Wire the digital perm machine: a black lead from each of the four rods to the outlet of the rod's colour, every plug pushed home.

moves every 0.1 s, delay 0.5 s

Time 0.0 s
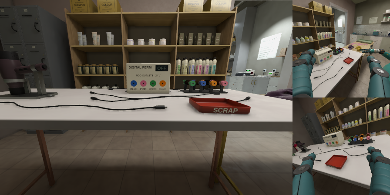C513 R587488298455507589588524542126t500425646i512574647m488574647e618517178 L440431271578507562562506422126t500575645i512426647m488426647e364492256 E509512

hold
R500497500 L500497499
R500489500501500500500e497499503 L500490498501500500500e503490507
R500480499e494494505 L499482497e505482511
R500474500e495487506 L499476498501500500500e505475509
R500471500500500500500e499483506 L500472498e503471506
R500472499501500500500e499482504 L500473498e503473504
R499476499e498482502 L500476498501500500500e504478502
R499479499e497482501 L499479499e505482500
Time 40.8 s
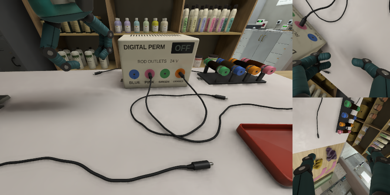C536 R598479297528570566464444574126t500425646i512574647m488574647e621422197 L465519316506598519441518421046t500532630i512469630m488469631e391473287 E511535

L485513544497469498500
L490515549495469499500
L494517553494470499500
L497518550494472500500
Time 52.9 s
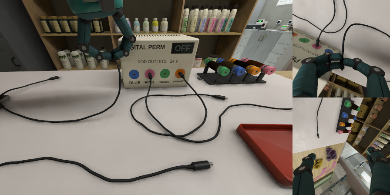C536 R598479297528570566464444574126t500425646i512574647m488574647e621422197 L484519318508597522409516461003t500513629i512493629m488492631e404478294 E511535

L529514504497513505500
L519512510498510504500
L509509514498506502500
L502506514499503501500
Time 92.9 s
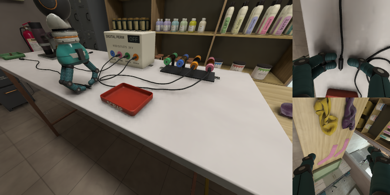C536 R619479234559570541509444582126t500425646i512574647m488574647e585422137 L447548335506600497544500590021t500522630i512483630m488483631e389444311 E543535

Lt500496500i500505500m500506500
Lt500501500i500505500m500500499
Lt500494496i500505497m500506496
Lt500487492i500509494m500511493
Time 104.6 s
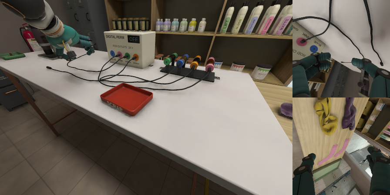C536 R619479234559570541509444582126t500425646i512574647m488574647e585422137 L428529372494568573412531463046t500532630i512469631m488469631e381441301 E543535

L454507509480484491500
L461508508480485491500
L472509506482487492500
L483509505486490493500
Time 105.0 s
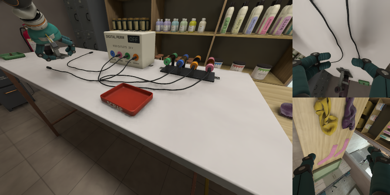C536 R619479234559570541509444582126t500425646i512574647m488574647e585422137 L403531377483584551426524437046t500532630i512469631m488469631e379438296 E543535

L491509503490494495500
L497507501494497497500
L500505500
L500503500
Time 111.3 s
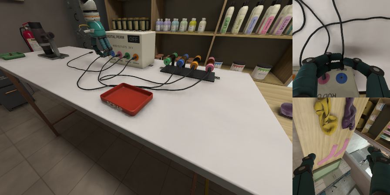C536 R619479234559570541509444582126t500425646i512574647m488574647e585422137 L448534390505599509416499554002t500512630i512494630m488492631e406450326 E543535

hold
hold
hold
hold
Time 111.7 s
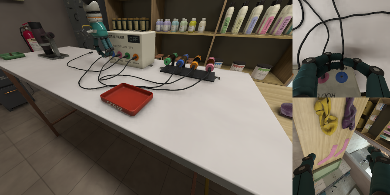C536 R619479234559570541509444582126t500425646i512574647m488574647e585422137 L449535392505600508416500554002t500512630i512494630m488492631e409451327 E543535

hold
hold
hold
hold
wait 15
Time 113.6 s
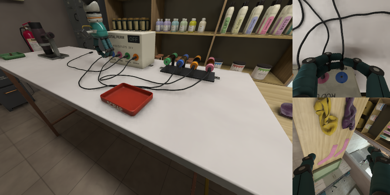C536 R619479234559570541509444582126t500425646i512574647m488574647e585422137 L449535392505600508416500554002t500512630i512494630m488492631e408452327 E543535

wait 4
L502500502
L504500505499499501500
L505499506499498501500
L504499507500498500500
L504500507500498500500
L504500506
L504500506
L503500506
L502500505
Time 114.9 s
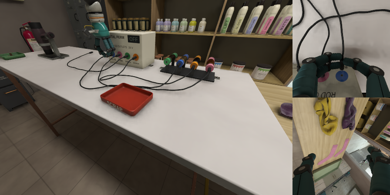C536 R619479234559570541509444582126t500425646i512574647m488574647e585422137 L450535393504600507416500554002t500512630i512494630m488492631e411453329 E543535

L503500505
L505499508
L506499510
L506499510
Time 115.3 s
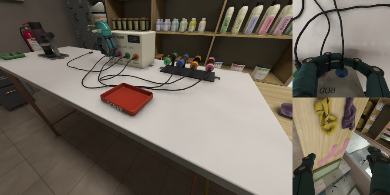C536 R619479234559570541509444582126t500425646i512574647m488574647e585422137 L452535396504600507414500552002t500512630i512494630m488492631e414454330 E543535

L505499509
hold
hold
hold
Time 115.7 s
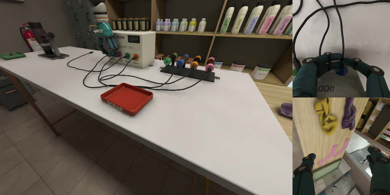C536 R619479234559570541509444582126t500425646i512574647m488574647e585422137 L453535398503600506414500552002t500512630i512494630m488492631e416456331 E543535

L503500505
L501500501
L500500499
L499500498
hold
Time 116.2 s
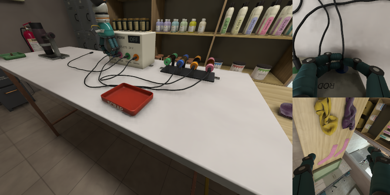C536 R619479234559569541509443582126t500425646i512574647m488574647e585422137 L454535399503600506414500552002t500512630i512494630m488492631e418457333 E543535

hold
Lt500484489
Lt500491493i500504496m500506495
Lt500507498i500489500m500490499
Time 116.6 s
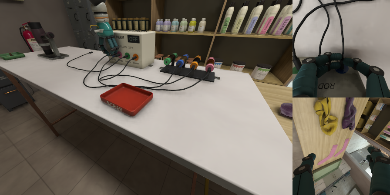C536 R619479234559570541509444582126t500425646i512574647m488574647e585422137 L453535398504600507414500552002t500512630i512494630m488492631e416456331 E543535

Lt500518500i500477501m500483500
Lt500520501i500477501m500483500
Lt500515502m500484500
Lt500506501m500487500
L501500499m500489500
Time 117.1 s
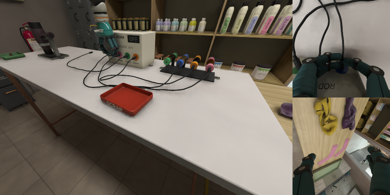C536 R619479234559570541509444582126t500425646i512574647m488574647e585422137 L453535398504600507414500552003t500512630i512494630m488492631e416456331 E543535

Lm500492500
Lt500499499
Lm500496501
L500499499
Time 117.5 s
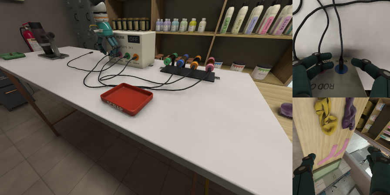C536 R619479234559570541509444582126t500425646i512574647m488574647e585422137 L453535398504600507414500552042t500532630i512470631m488474630e416456331 E543535

L499496496m500498502
L497490492
L495485487503500500500m500502501
L495482479508500500500m500504500
L497482470513500500500
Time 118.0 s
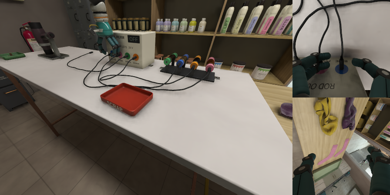C536 R619479234559570541509444582126t500425646i512574647m488574647e585422137 L453535398504600507414500552047t500532630i512469631m488467629e416455331 E543535

L500484464518500499500
L503486462520501499500m500501499
L504487461521502499500
L504487460522501498500
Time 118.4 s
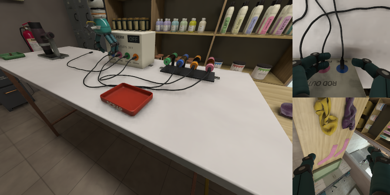C536 R619479234559570541509444582126t500425646i512574647m488574647e585422137 L452531394504600508414499552048t500532629i512469631m488465631e411452328 E543535

L504488462521501497500
L504492472515501498500
L503495483509501499500
hold
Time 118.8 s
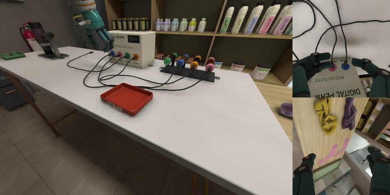C536 R619479234559570541509444582126t500425646i512574647m488574647e585422137 L451524381504594533414486550046t500532629i512469631m488469631e394444316 E543535

hold
L500501500500500500500
hold
hold
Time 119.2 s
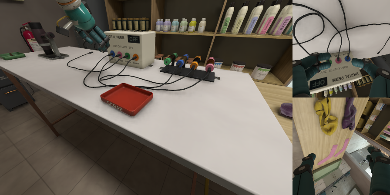C536 R619479234559570541509444582126t500425646i512574647m488574647e585422137 L452519366507581558414475545046t500532629i512469631m488469630e385440306 E543535

hold
B500502500
B501506500
B502510500
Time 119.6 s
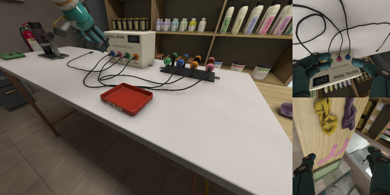C536 R619479234559570541509444582126t500425646i512574647m488574647e585422137 L452518364507579561414473544046t500532629i512469631m488469630e385440305 E543535

B502514500
B502518500
B503522500
B504525500
L500500501 B504527500
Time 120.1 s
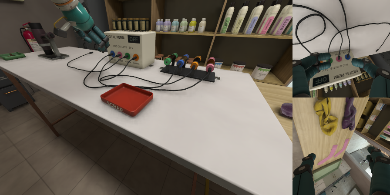C536 R619479234559570541509444582126t500425646i512574647m488574647e585422137 L452518364507579561414473544046t500532629i512469631m488469630e384440305 E543535

B504529500
B505532500
B505534500
B505536500
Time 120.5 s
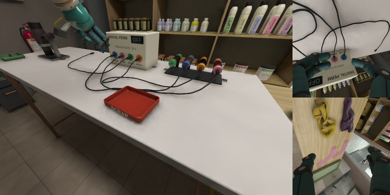C536 R619479234559570541509444582126t500425646i512574647m488574647e585422137 L452518364507579561414473544046t500532629i512469631m488469630e385440305 E543535

B505537500
B505538500
B506539500
B506539500
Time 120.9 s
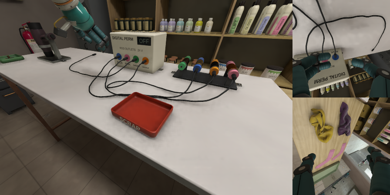C536 R619479234559570541509444582126t500425646i512574647m488574647e585422137 L452518364507579561414473544046t500532629i512469631m488469630e385440305 E543535

B506538500
B505537500
B505537500
B505535500
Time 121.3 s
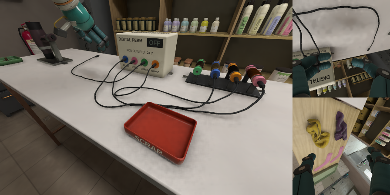C536 R619479234559570541509444582126t500425646i512574647m488574647e585422137 L452518364507579561414473544046t500532629i512469631m488469630e385440305 E543535

B505533500
B504532500
B504529499
B504526499
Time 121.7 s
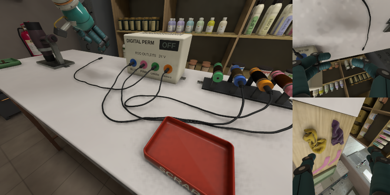C536 R619479234559570541509444582126t500425646i512574647m488574647e585422137 L452518364507579561414473544046t500532629i512469631m488469630e385440305 E543535

B503522500
B503519501
B503516500
B502513500
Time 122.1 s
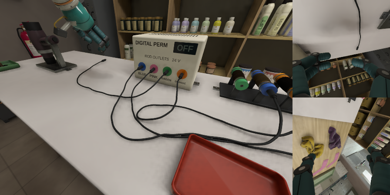C536 R619479234559570541509444582126t500425646i512574647m488574647e585422137 L452518364507579561414473544046t500532629i512469631m488469630e385440305 E543535

B501509500
B500505500
hold
hold
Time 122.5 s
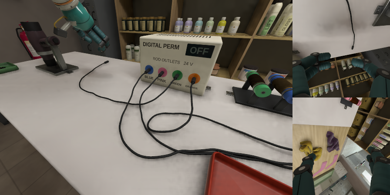C536 R619479234559570541509444582126t500425646i512574647m488574647e585422137 L452518364507579561414474544046t500532629i512469631m488469630e385440305 E543535

hold
hold
hold
hold
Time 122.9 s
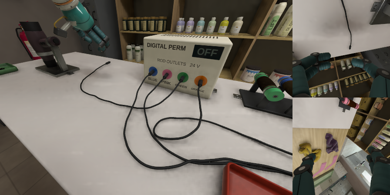C536 R619479234559570541509444582126t500425646i512574647m488574647e585422137 L452518364507579561414474545046t500532629i512469631m488469630e385440305 E543535

hold
L499502505493499501500
L497504511484499502500
L496507519477498502500
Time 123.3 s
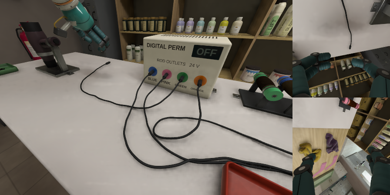C536 R619479234559570541509444582126t500425646i512574647m488574647e585422137 L452518364507579561414473544046t500532629i512469631m488469630e385440305 E543535

L496509526473497502500
L495513533475496502500
L494516539482495501500
L492519543490495500500
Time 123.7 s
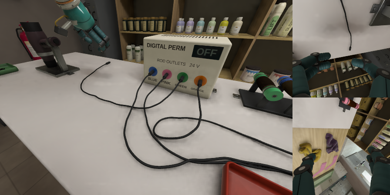C536 R619479234559570541509444582126t500425646i512574647m488574647e585422137 L452519365506581558414475545046t500532629i512469631m488469630e385440306 E543535

L491519545496495500500
L492518541500495500500
L493517534500495500500
L494516526497495499500
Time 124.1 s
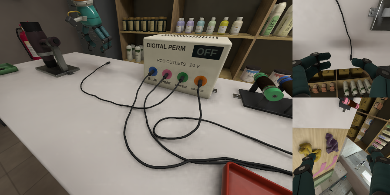C536 R619479234559570541509444582126t500425646i512574647m488574647e585422137 L450524377502597523413491548046t500532629i512469631m488469630e393443315 E543535

L496515518495496499500
L497512510494498500500
L499509504494499499500
L500506501
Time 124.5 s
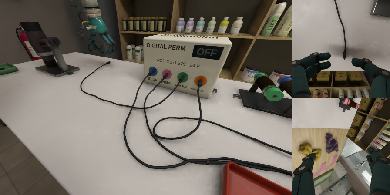C536 R619479234559570541509444582126t500425646i512574647m488574647e585422137 L448531393502599516410494543046t500532629i512469631m488469630e405451325 E543535

L500504500
hold
hold
hold
